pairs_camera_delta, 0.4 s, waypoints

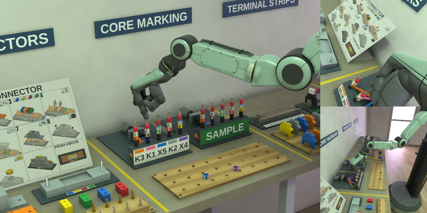R -45 25 1709, 1 93 38, -91 -15 38, 0, tips 27 52 97, 24 54 148, 8 52 90, -14 48 80. Base. Camera 804, -3 -93 -37

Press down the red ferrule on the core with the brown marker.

position x=+3 y=+7 z=+1 rotation rx=-0.5 ry=+0.4 rz=-1.2 thumb thumb_x=+0 thumb_y=+1 thumb_z=+0 index index_x=-1 index_y=+5 index_z=+1 middle middle_x=+0 middle_y=+0 middle_z=+0 ring ring_x=+0 ring_y=+0 ring_z=+0 | base forward=+0 left=+0 turn_left=+0.0
